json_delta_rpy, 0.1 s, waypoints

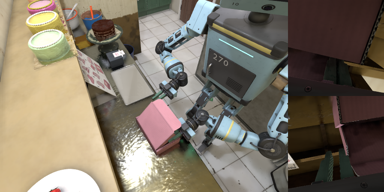R 444 -166 942, 98 -1 -20, -1 100 -6, 14. L 529 63 914, 99 -7 -14, 7 100 -4, 2. Base. Camera 773 259 1682, -31 -52 -79, -82 57 -6

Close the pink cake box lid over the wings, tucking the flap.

{"right": {"position": {"x": 17.6, "y": -16.9, "z": 38.1}, "rotation": {"roll": -14.7, "pitch": 8.0, "yaw": 11.6}, "grip": 0.10}, "left": {"position": {"x": 1.1, "y": 1.2, "z": -1.5}, "rotation": {"roll": 0.3, "pitch": 0.8, "yaw": 0.2}, "grip": 0.00}, "base": {"forward": -0.2, "left": -0.1, "turn_left": 0.0}}
